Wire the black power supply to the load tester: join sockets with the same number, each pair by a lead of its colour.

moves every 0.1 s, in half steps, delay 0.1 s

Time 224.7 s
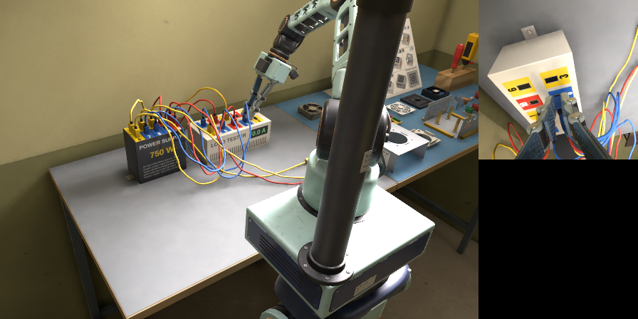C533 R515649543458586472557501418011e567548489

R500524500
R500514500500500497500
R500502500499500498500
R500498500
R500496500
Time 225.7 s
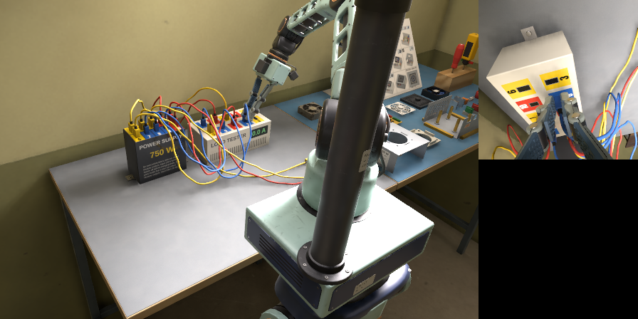C533 R515649543459586471557500418014e567548489

R513490508
R520480513
R526476515502500499513
R536480505504502489500
R546486491506506478500
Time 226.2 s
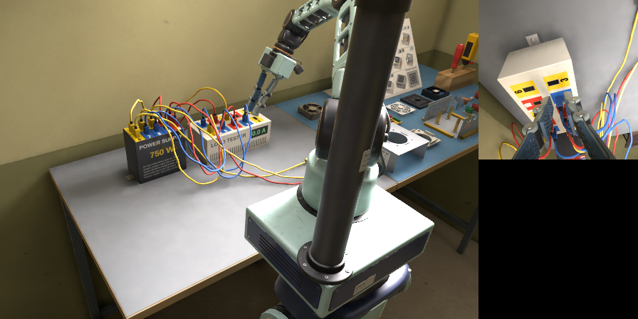C533 R520645546460587472557500418023e568547488

R543496475510508470500
R543504467513510468500
R544508462513510468500
R547512459510508467500
R549516455510508467500
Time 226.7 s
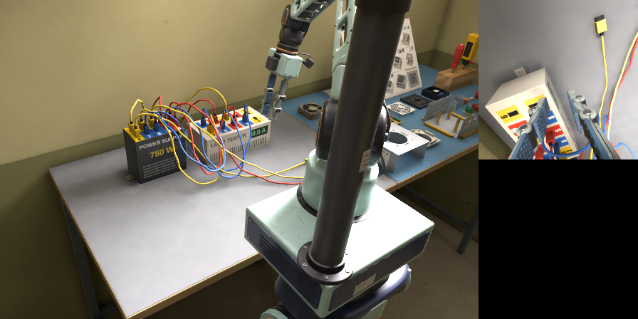C533 R532645538484597484549494413034e564531479

R552516453512510466500
R554516449512510466500
R554518449510508467500
R554520449510508467500
R553520450509510466500
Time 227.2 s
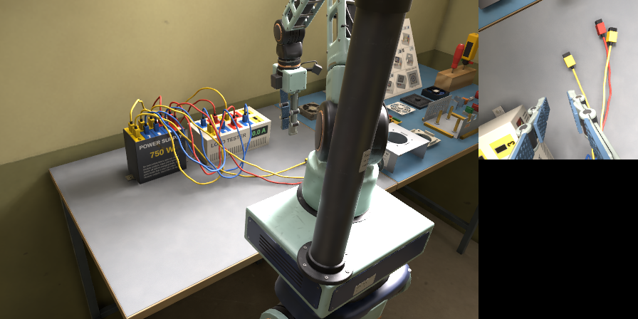C533 R548650523516599496538490408034e551518467

R551520449511510464500
R551520451512510466500
R549520453512510466500
R547518457511510464500
R543518460509510466500
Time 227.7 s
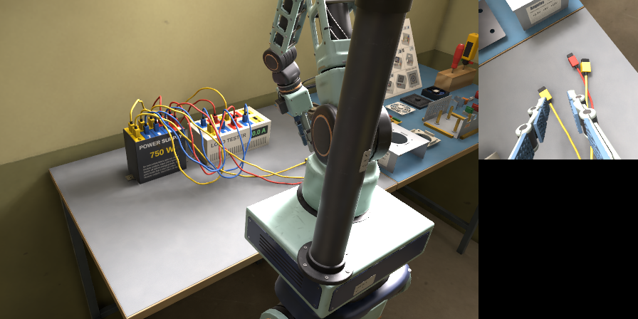C533 R561655510546589503525490404034e534518463

R541518461510510467500
R539518465512510466500
R534518469512510466500
R529516473512510466500
R528518477512510466500
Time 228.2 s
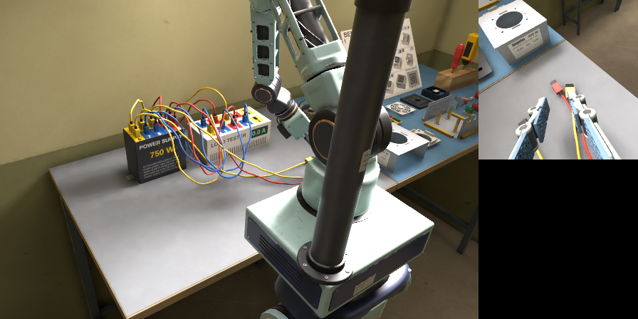C533 R571660501571570506514494401034e513529465

R524520482512508466500
R522524483511508469500
R518526487509506478500
R511526492503504488500
R505516496501502494500
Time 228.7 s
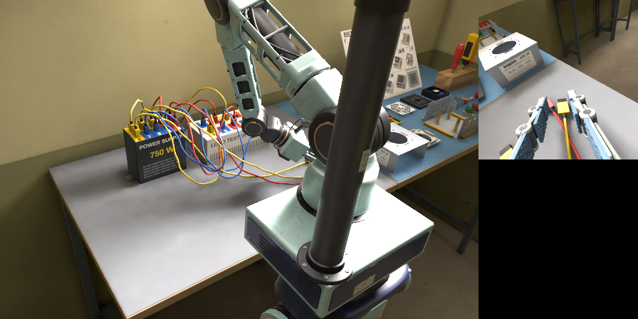C533 R576666497586551506507500400034e498548469

hold
R500500500
hold
hold
R504502499501500502500
R507504500502502503496
